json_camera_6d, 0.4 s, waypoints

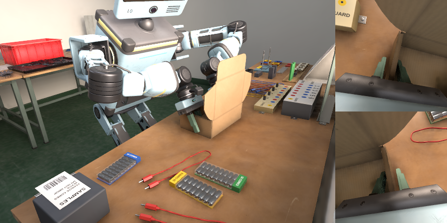R 122 62 881, 37 93 4, -69 30 -65, 29. L 274 -10 1030, 39 92 5, -67 32 -67, 29. Base. Camera 445, -5 -91 -40
{"right": {"position": [0.122, 0.062, 0.881], "rotation": [0.615, -0.218, -0.758, -0.695, 0.305, -0.651], "gripper": 0.029}, "left": {"position": [0.274, -0.010, 1.030], "rotation": [0.628, -0.230, -0.743, -0.672, 0.322, -0.667], "gripper": 0.029}, "base": [0.000, 0.000, 0.000]}

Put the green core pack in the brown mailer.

{"right": {"position": [0.093, -0.016, 0.853], "rotation": [0.696, 0.006, -0.718, -0.687, 0.298, -0.663], "gripper": 0.036}, "left": {"position": [0.254, -0.093, 1.010], "rotation": [0.714, 0.000, -0.700, -0.666, 0.308, -0.679], "gripper": 0.029}, "base": [0.000, 0.000, 0.000]}
